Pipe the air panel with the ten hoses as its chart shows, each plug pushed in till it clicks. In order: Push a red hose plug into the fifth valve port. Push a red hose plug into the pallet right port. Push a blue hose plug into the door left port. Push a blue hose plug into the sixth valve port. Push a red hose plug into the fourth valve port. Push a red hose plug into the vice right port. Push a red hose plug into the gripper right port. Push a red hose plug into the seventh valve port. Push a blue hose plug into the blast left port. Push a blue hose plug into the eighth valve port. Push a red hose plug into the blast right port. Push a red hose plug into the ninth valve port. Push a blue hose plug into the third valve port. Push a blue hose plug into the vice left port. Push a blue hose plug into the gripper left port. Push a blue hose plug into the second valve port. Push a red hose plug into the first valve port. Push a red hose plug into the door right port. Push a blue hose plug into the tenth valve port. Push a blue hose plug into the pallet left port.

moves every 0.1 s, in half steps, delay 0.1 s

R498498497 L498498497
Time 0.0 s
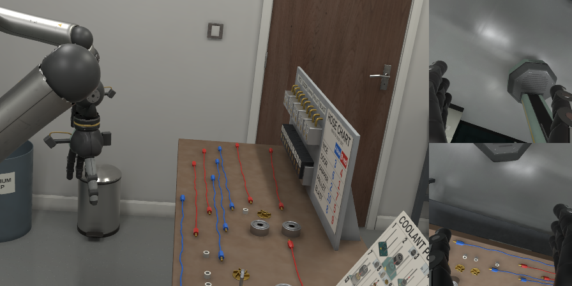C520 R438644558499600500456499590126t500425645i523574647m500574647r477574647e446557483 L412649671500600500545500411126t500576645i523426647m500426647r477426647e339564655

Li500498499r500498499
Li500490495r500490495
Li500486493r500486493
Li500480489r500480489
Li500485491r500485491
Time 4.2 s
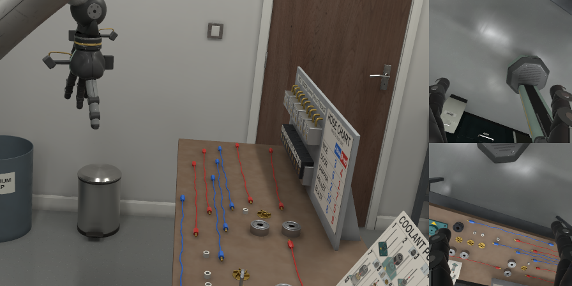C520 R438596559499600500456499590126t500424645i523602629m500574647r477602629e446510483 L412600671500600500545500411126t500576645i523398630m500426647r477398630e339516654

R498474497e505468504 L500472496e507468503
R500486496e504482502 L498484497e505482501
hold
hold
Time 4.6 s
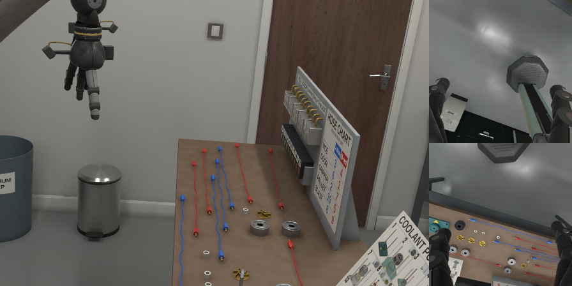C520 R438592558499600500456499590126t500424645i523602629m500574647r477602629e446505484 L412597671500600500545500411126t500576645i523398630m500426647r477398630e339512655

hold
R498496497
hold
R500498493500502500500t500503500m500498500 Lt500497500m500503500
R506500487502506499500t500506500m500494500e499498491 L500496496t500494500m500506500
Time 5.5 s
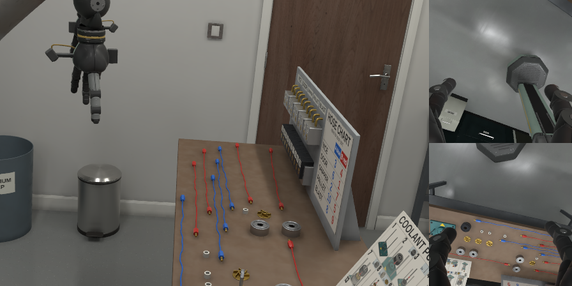C520 R444594551500600502472498596110t500435645i523602629m500563647r477602629e447506471 L412596672500600500545500411110t500565645i523398630m500437647r477398630e339511655

R566518404506558499500t500506499m500489499e511538405 L499496494t500494500m500511500
R566518404505558497500t500506499m500489499e500536407 Lt500494500m500511500
R563516407503556498500t500506499m500490499e485522416 Lt500494499m500511498
R562514412503554498500t500507500m500489496e483524424 Lt500493499m500511494
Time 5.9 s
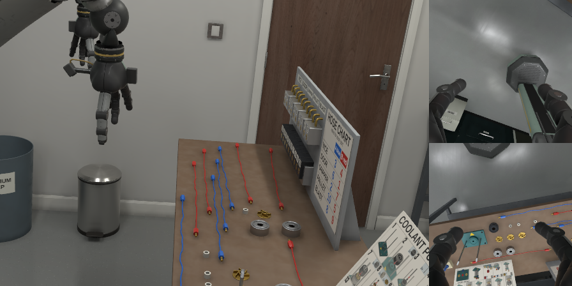C520 R459598530502600506516494599089t500443645i523602629m500549646r477602629e446513450 L412596671500600500545500411089t500557646i523398630m500451647r477398630e339511655

R554514423503548498500t500508500m500489491e490532436 Lt500492499m500511489
R540510441503536498500t500509500m500489487e494528455 Lt500491500m500511487
R525504464501522497500t500509497m500490488 Lt500491497m500510490
R510502482499510498500t500509494m500490493 Lt500490494m500510494
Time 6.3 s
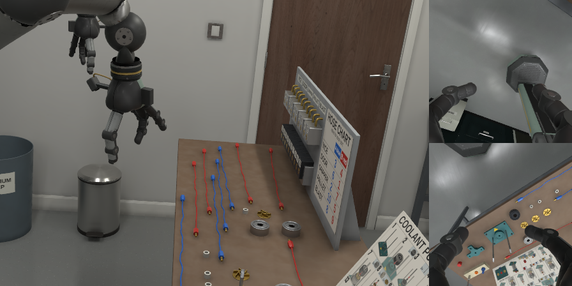C520 R470601515505600508546491588066t500451645i523602629m500534635r477602629e444519438 L412595671500600500545500411065t500549645i523398630m500466634r477398630e339511655

Rt500509491m500490497 Lt500491491m500510498
Rt500509488m500494499 Lt500491488m500506499
Rt500510489m500495500 L497498499t500491489m500506500
Rt500510492m500496500 Lt500491492
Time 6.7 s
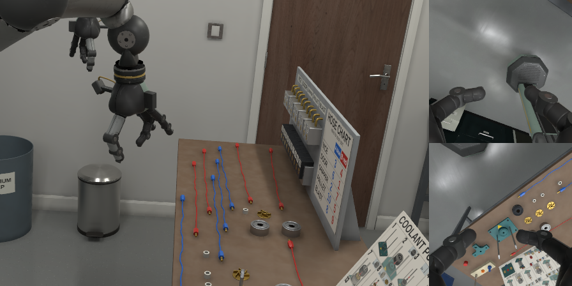C520 R471601514506600507548491587044t500464634i523602629m500525631r477602629e444520438 L412596671500600500545500411043t500536634i523398630m500476631r477398630e339511655

Rt500508496 Lt500492497
R498496497t500507499 L497496495t500493499
R496496498t500506501 Lt500494501
Rt500504500m500498499 Lt500496500m500502499
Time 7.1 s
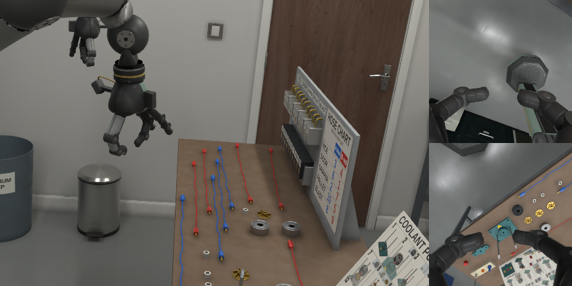C520 R471601514506600507548491587031t500473628i523602629m500521631r477602629e444519438 L412595671500600500545500411030t500527629i523398630m500479631r477398630e339511655

Rt500505499i500498502m500494497r500498502 Lt500496499i500501501m500506497r500501501
Rt500501500i500501500m500501500r500501500 Lt500499500i500500499m500499500r500500499
Ri500501500m500499500r500501500 Lt500498500m500498501
Rt500500501m500503502 L497498499
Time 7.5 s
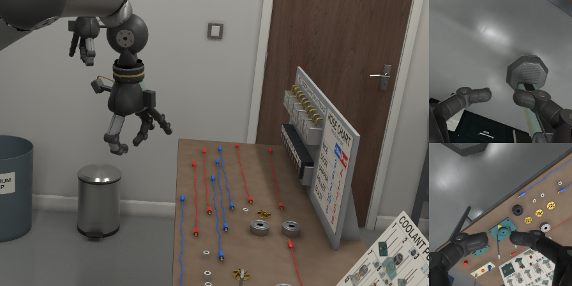C520 R471601514506600507548491587025t500477628i523603629m500519629r477603629e444519438 L412595671500600500545500411025t500524629i523399631m500481630r477399631e339511655

Rt500501500 L494496501500498500500t500499500
L490494503502494499500i500498498r500498498
Rm500501500 L488492507501488497500
L484492512501484497500i500498498r500498498
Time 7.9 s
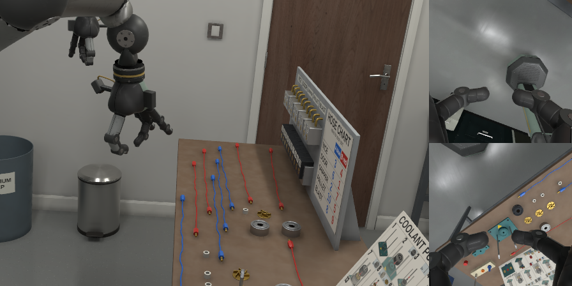C520 R471601514506600507548491587026t500477629i523602630m500521631r477602630e444519438 L411595672501600501548500412026t500523629i523402633m500479631r477402633e337511655

L480490517501482497500i500495496r500495496e485496498
L477490516501480497500e482494497
L474488518500474496500e477498500
L470490520500470496500e472500500
